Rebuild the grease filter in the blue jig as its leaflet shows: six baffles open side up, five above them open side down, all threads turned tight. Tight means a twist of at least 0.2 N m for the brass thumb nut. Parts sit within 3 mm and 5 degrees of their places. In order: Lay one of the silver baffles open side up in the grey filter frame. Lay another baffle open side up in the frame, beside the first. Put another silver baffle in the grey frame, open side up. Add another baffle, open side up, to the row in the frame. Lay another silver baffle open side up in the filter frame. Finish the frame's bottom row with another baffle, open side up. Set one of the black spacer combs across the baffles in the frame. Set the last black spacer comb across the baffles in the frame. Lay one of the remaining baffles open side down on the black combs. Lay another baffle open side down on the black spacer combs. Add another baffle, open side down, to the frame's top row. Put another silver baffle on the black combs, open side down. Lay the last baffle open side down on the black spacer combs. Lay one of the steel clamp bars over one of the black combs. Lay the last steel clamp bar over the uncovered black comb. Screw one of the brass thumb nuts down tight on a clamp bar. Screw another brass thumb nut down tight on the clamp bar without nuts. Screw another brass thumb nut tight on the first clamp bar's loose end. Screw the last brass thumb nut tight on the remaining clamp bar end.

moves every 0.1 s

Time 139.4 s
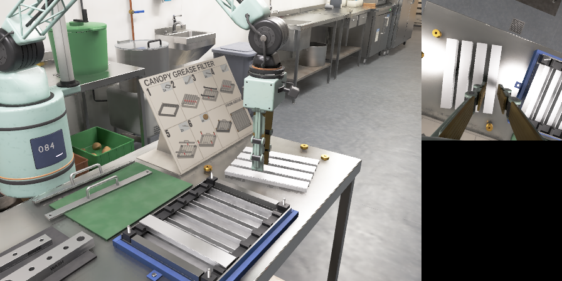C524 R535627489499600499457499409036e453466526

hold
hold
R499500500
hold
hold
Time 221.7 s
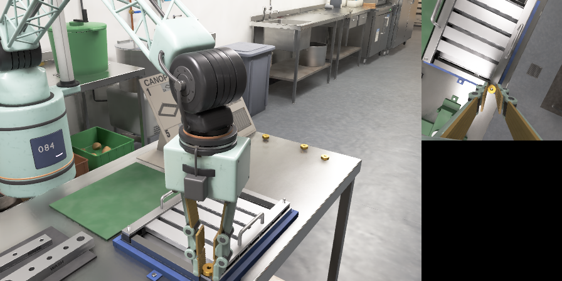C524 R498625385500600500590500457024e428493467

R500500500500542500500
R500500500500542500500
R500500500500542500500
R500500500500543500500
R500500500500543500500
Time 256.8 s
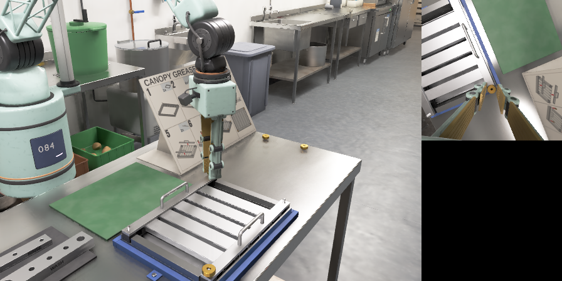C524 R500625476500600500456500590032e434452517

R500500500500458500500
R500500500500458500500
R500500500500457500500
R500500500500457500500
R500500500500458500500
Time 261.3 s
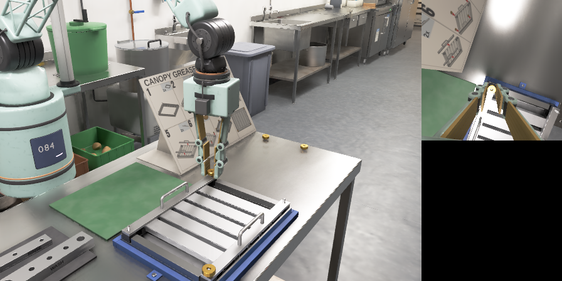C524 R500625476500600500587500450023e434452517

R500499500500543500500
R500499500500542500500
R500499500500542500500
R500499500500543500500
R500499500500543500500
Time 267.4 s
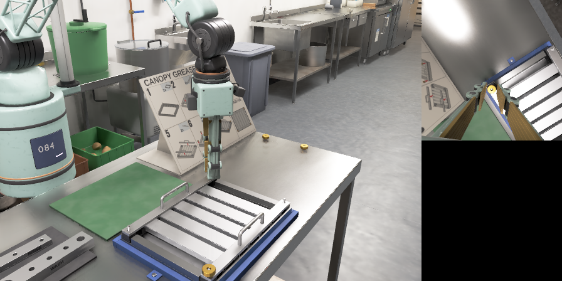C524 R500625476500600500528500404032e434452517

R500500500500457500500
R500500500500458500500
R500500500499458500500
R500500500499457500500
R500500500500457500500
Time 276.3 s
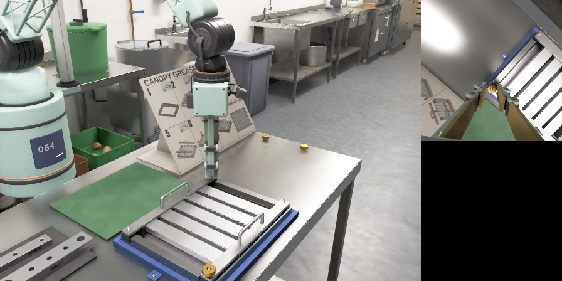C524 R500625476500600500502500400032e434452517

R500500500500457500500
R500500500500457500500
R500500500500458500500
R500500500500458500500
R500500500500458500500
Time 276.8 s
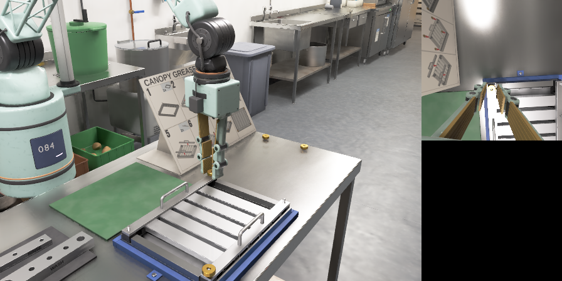C524 R500625476500600500572500430032e434452517

R500500500500457500500
R500500500500457500500
R500500500500458500500
R500500500500458500500
R500500500500457500500
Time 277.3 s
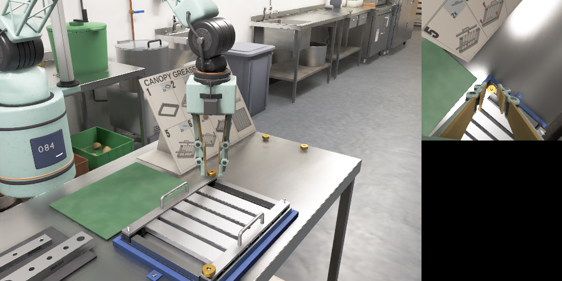C524 R500625476500600500600500501032e434452517

R500500500500457500500
R500500500500458500500
R500500500500463500500
R500500500500478500500
hold
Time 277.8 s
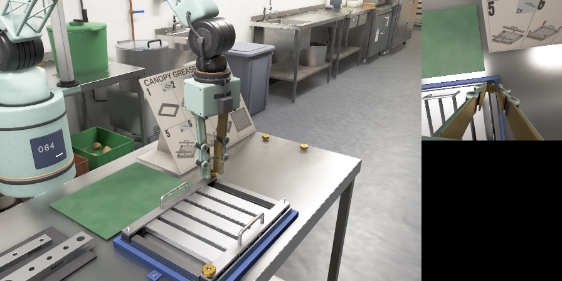C524 R500625476500600500578500562032e434452517

hold
hold
hold
hold
R500501500
hold
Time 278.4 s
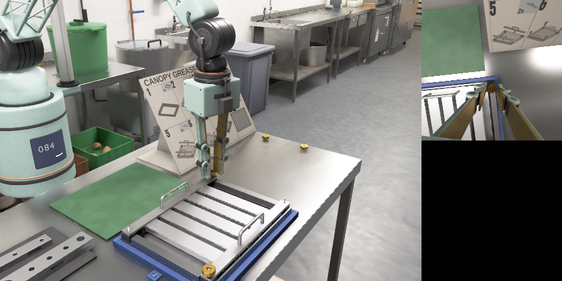C524 R500625476500600500578500562032e434452517

hold
hold
R500500500500501500484
R500500500500505500500
R500500500500519500500
R500500500500534500500
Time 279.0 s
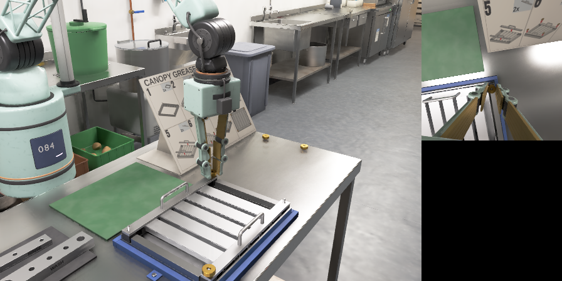C524 R500625476500600500585500553024e434452517

R500500500500541500500
R500500500500543500500
R500500500500543500500
R500500500500543500500
R500500500500542500500
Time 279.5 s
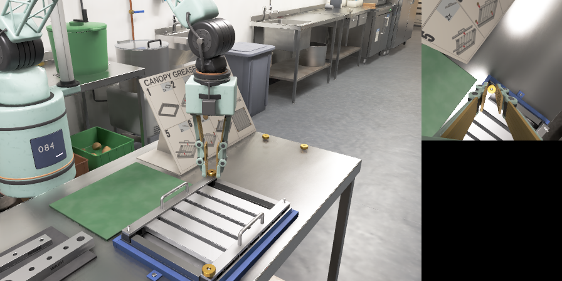C524 R500625476500600500598500479024e434452517

R500500500500542500500
R500500500500543500500
R500500500500543500500
R500499500500542500500
R500499500500542500500
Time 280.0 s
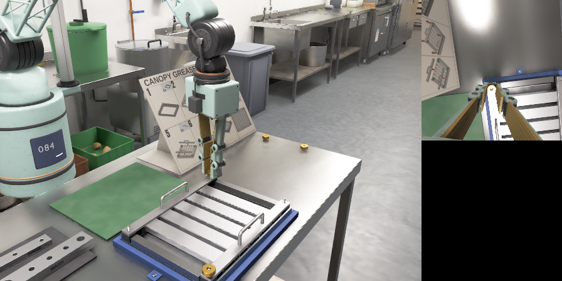C524 R500625476500600500555500416024e434452517

R500499500500543500500
R500499500500543500500
R500499500500543500500
R500499500500542500500
R500499500500542500500
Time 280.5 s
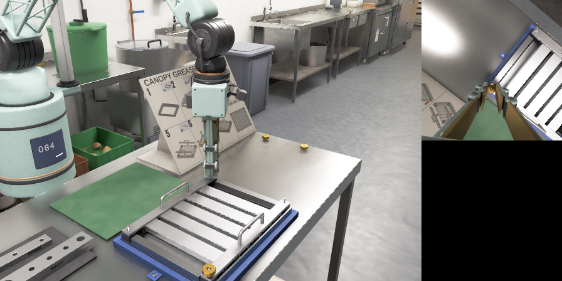C524 R500625476500600500480500402024e434452517

R500499500500543500500
R500499500500543500500
R500499500500543500500
R500499500500542500500
R500499500500542500500
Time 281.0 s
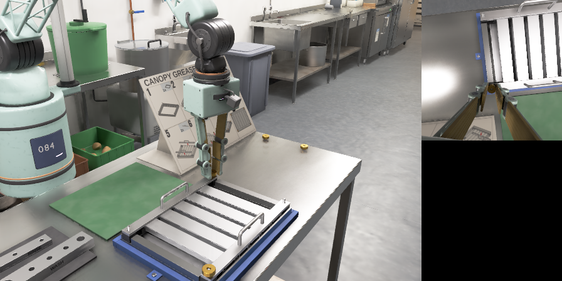C524 R500625476500600500417500444024e434452517

R500499500500543500500
R500499500500543500500
R500499500500542500500
R500499500500542500500
R500499500500543500500
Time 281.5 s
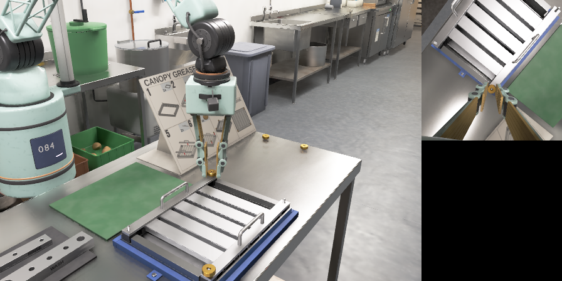C524 R500626476500600500402500519024e434452517

R500499500500543500500
R500499500500543500500
R500499500500543500500
R500499500500542500500
R500499500500542500500
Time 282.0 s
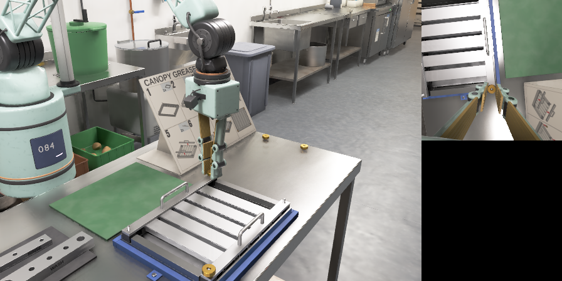C524 R500626476500600500443500583024e434452517

R500499500500543500500
R500499500500543500500
R500499500500542500500
R500499500500542500500
R500499500500538500500
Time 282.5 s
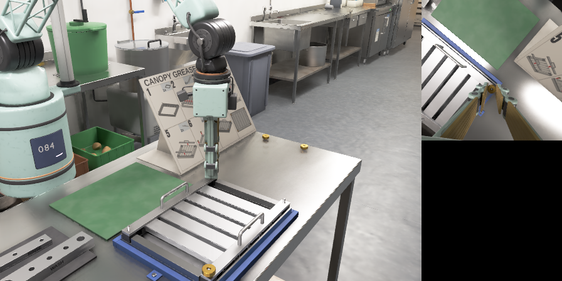C524 R500626476500600500517500598024e434452517

R500499500500522500500
R500499500500507500500
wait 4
R500498500
hold
hold
R500498500500499500510
R500498500500495500508
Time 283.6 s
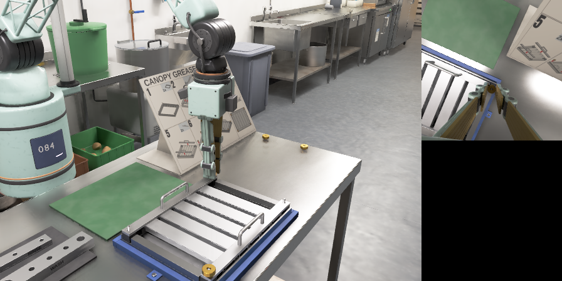C524 R500626476500600500536500593024e434452517

R500498500500481500500
R500499500500466500500
R500501500500458500500
R500500500500457500500
R500500500500457500500
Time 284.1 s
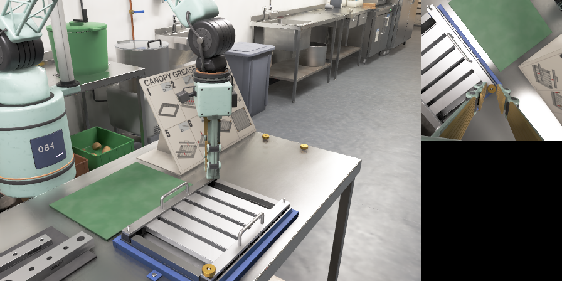C524 R500625476500600500480500598032e434452517

R500500500500457500500
R499500500500457500500
R500500500500457500500
R500500500500457500500
R500500500500458500500
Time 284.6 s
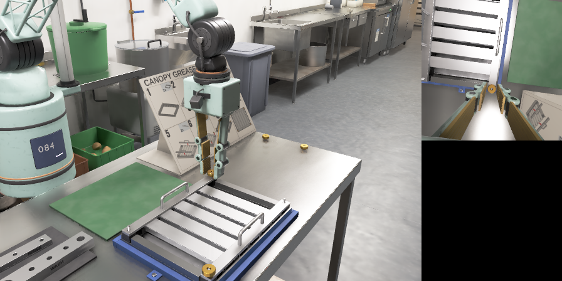C524 R500625476500600500416500555032e434452517

R500500500500458500500
R500500500500457500500
R500500500500457500500
R500500500500457500500
R500500500500457500500
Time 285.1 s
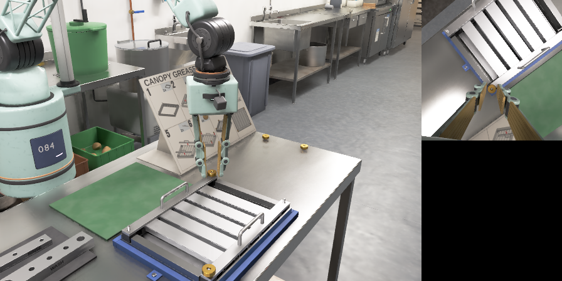C524 R500625476500600500402500480032e434452517

R500500500500457500500
R500500500500458500500
R500500500500458500500
R500500500500457500500
R500500500500457500500
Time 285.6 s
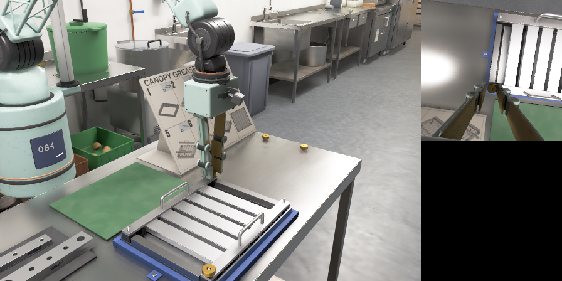C524 R500625476500600500445500417032e433452517

R500500500500457500500
R500500500500457500500
R500500500500457500500
R500500500499457500500
R500500500499457500500
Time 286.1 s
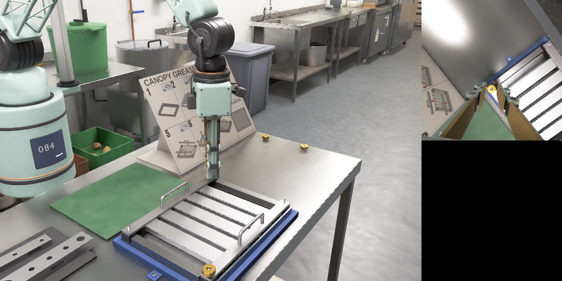C524 R500625476500600500520500402032e434452517

R500500500500458500500
R500500500500458500500
R500500500500457500500
R500500500500457500500
R500500499500461500500
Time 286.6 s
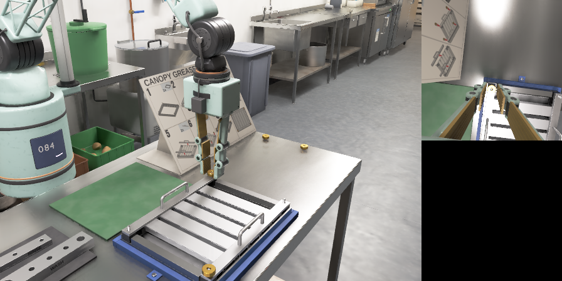C524 R500625476500600500583500445032e434452517

R500500500500477500500
R500500500500492500500
hold
hold
hold
hold
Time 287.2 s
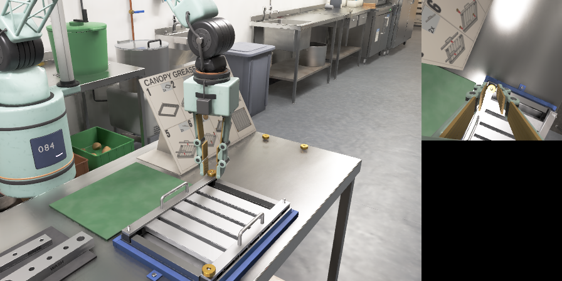C524 R500625476500600500593500464032e434452517

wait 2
R500501500500501500468
R500501500500505500500
R500500500500519500500
R500500500500534500500
R500500500500542500500
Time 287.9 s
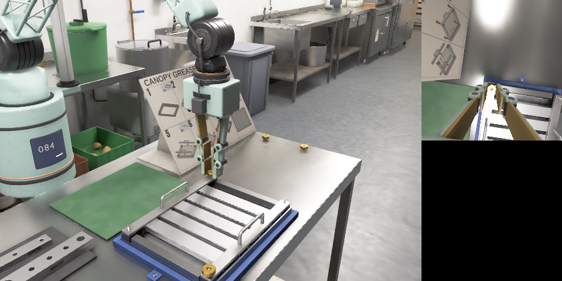C524 R500625476500600500576500435024e434452517

R500500500500543500500
R500500500500543500500
R500500500500543500500
R500500500500543500500
R500500500500543500500
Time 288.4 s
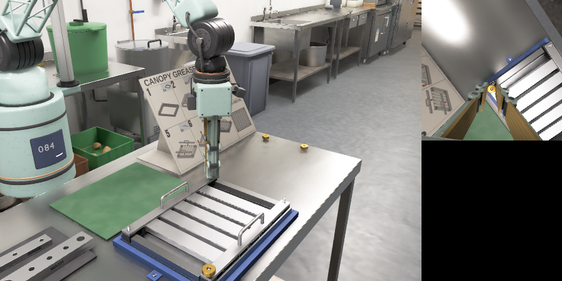C524 R500625476500600500507500400024e434452517

R500500500500543500500
R500500500500543500500
R500500500500542500500
R500499500500542500500
R500499500500543500500
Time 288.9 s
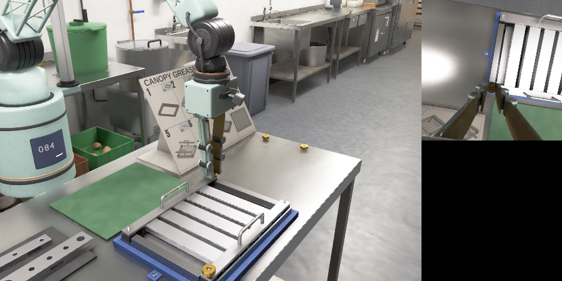C524 R500625476500600500435500424024e434452517

R500499500500543500500
R500499500500543500500
R500499500500543500500
R500499500500543500500
R500499500500544500500
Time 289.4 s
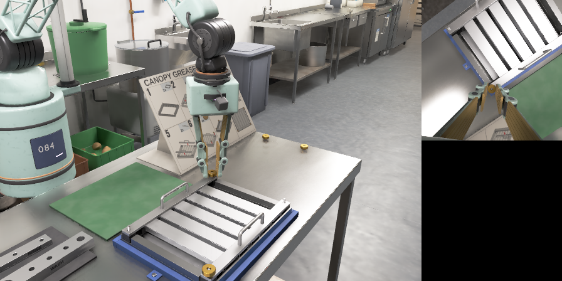C524 R500625476500600500400500491024e434452517

R500499500500544500500
R500500500500544500500
R500500500500544500500
R500500500500541500500
R500500500500527500500
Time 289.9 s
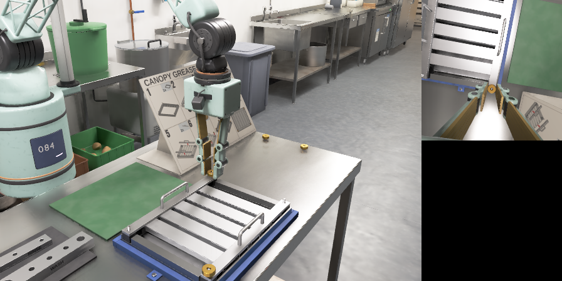C524 R500625476500600500421500562025e434452517

hold
hold
hold
R500500500500508500500
R500500500500515500500
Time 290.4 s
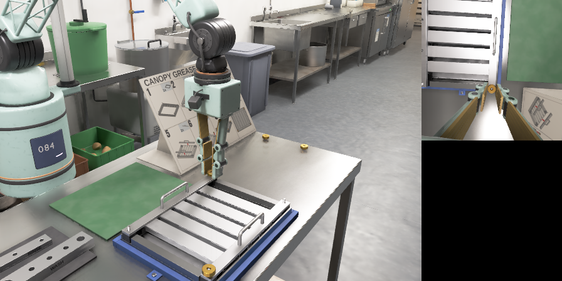C524 R500625476500600500428500570024e434452517

R500500500500512500500
hold
hold
R500500500500515500500
R500500500500528500500
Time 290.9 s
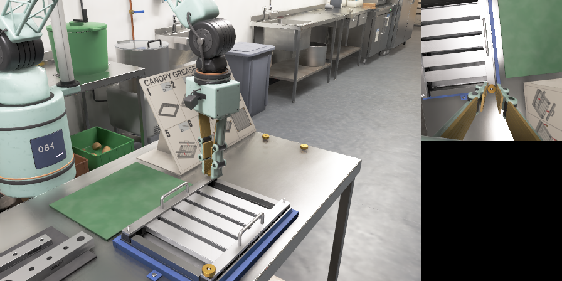C524 R500625476500600500443500582024e434452517

R499500500500523500500
hold
hold
R500499500
R500499500500501500516
hold
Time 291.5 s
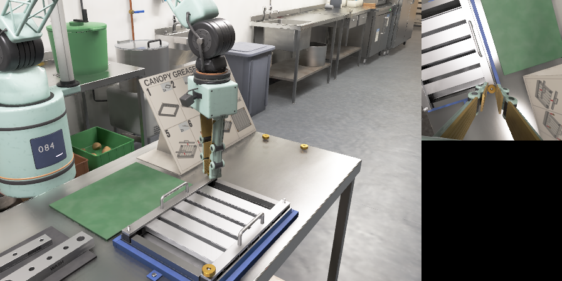C524 R500625476500600500455500589024e434452517

hold
R500500500
R500498500
R502487501
R506475505500499500500
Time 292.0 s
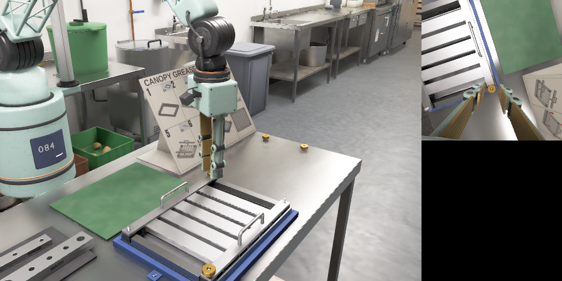C524 R500623476500600500456500590041e433451517

R518471516500497500500
R532475527500492500500
R541487534500479501500
R543495535500466501500
R543501535500460500500
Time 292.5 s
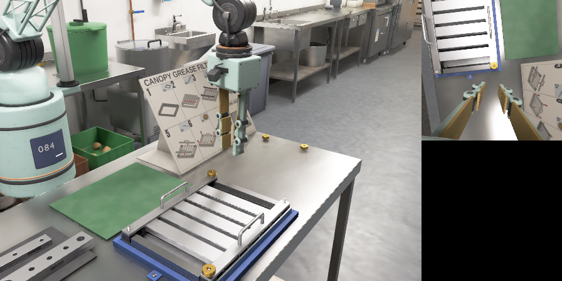C524 R516613489499600500432500574041e437450528

R542502535500458499500
R542501535501458499500
R542501535501458499500
R542501534501458499500
R541500535501458499500
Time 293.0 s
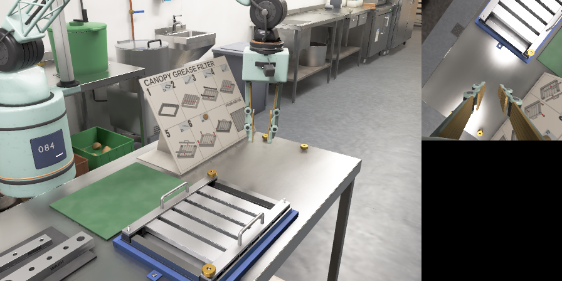C524 R538613507499600499400499507041e450458538

R542501534501458499500
R542501535501459498500
R541501534501459498500
R541501534501459498500
R542501535501458498500
